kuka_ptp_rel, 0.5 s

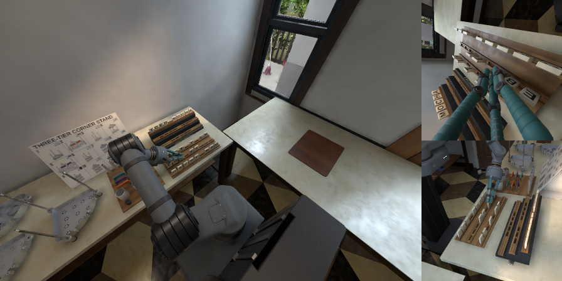R joints -71 72 67 84 -81 62 -25, 525 -70 59, -2 -72 -70, -86 37 -36, 11. Torso joints 774. Base. Camera -1 118 825, 49 -42 -76, -65 -76 0

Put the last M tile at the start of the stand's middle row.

PTP_REL {A1 0.49, A2 -0.43, A3 -2.74, A4 1.04, A5 0.92, A6 0.62, A7 -2.01}
GRIP(8.0)
